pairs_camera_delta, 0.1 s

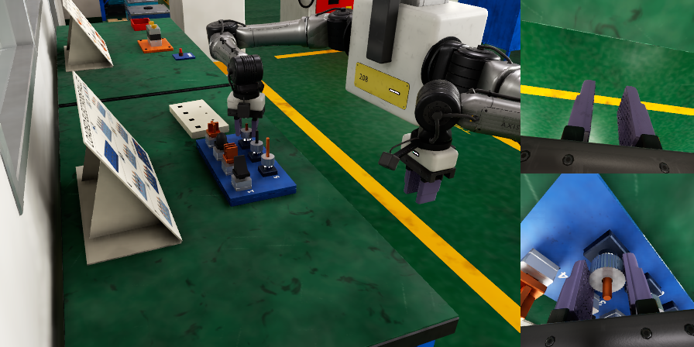R -38 -120 1310, -1 86 51, 99 8 -13, 33. L 303 33 894, 0 86 51, -35 -48 80, 27. Base. Camera 630, 0 -86 -51

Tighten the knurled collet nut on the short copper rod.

R: position x=+0 y=+0 z=+0 rotation rx=+0.0 ry=+15.8 rz=+9.3 grip=-33 | L: position x=+0 y=+0 z=+0
